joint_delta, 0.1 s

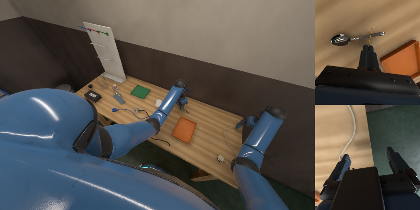R joints 13 36 78 -1 -110 -14, 628 -348 60, 7 -3 -100, 1 -100 3, 94. L joints -8 33 78 14 -109 153, 617 92 40, 1 -23 -97, -64 -75 17, 0. Torso joints 594. Base. Camera 97 35 713, 54 28 -79, 47 -88 0

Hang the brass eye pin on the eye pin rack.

L576450581557481480504 B500500500
